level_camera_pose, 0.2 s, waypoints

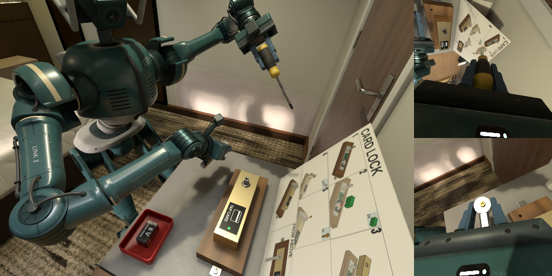R 58 429 536, 51 55 66, 78 1 -62, 31. L 177 172 597, 34 58 -73, 80 -59 -9, 29. Base. Camera 524, 1 59 80, 100 -1 0
R515607384551555566578501438031 L544543399534558427580441491029 B500500500

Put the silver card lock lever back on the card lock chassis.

R516600380557560556568503426000 L544543399535558426580441491000
